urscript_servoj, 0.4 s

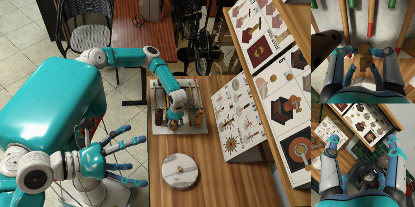R joints 80 74 -12 119 -94 72 -49, 422 -203 1489, 78 58 -24, 58 -81 -8, 126, tips 0 -73 123, 72 0 123, 0 72 123, -72 0 123. L joints 42 56 -49 104 67 -90 -65, 430 304 902, 0 1 -100, 41 91 1, 38, tips 0 26 123, 26 0 123, 0 -26 123, -26 0 123. Torso joints 526. Base. Camera 543 -461 2054, -17 59 -79, 95 31 2
servoj([1.3919, 1.2863, -0.2149, 2.0786, -1.6451, 1.2610, -0.8525]) # right
rq_move(0) # right
set_thumb([0.000, -0.073, 0.123]) # right
set_index([0.072, 0.000, 0.123]) # right
set_middle([0.000, 0.072, 0.123]) # right
set_ring([-0.072, 0.000, 0.123]) # right
servoj([0.7297, 0.9692, -0.8531, 1.8095, 1.1654, -1.5728, -1.1405]) # left
rq_move(178) # left
set_thumb([0.000, 0.026, 0.123]) # left
set_index([0.026, 0.000, 0.123]) # left
set_middle([0.000, -0.026, 0.123]) # left
set_ring([-0.026, 0.000, 0.123]) # left
set_torso([0.526])
set_base([0.000, 0.000, 0.0000])

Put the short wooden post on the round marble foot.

servoj([1.3905, 1.2867, -0.2141, 2.0783, -1.6447, 1.2604, -0.8535]) # right
servoj([0.7848, 0.9741, -0.8279, 1.8725, 1.1821, -1.6268, -1.0778]) # left
rq_move(208) # left
set_thumb([0.000, 0.010, 0.115]) # left
set_index([0.002, 0.000, 0.111]) # left
set_middle([0.000, -0.002, 0.111]) # left
set_ring([-0.003, 0.000, 0.112]) # left
